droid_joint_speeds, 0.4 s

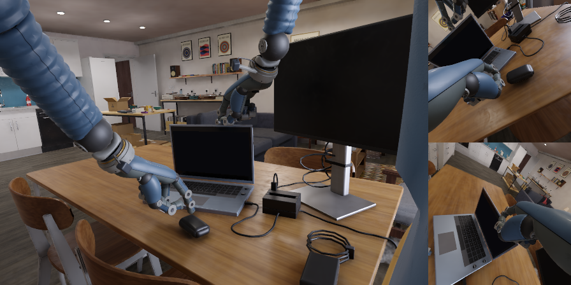R joints 118 -6 -4 93 8 16 7, 820 -268 964, 9 1 -100, 98 -16 8, 0, tips 56 123 151, 49 176 193, 9 64 103, -19 60 95. L joints 81 11 43 53 -4 -23 -90, 770 52 758, 6 -1 -100, -30 95 -3, 0, tips 56 -124 151, 50 -176 193, 9 -64 103, -18 -60 95. Torso joints 417. Camera 98 273 1125, 83 -51 -21, -53 -85 -5

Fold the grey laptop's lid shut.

[0.04, -0.11, 0.13, 0.22, -0.07, 0.14, -0.03, 1.00, 0.000, 0.000, 0.000, 0.003, -0.002, 0.002, 0.000, 0.000, 0.000, 0.000, 0.000, 0.000, 0.00, 0.00, 0.00, -0.01, 0.00, 0.00, 0.00, 1.00, 0.000, 0.000, 0.000, 0.000, 0.000, 0.000, 0.000, 0.000, 0.000, 0.000, 0.000, 0.000, 0.000]
